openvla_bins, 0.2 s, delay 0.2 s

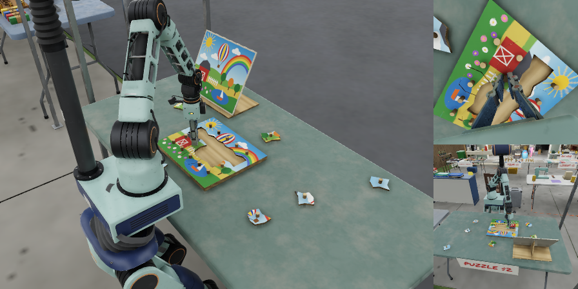R -88 -21 1679, 3 80 59, 5 -60 80, 12. Base. Camera 1019, -3 -80 -59

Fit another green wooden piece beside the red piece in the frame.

128 128 128 128 128 128 61 128 128 128
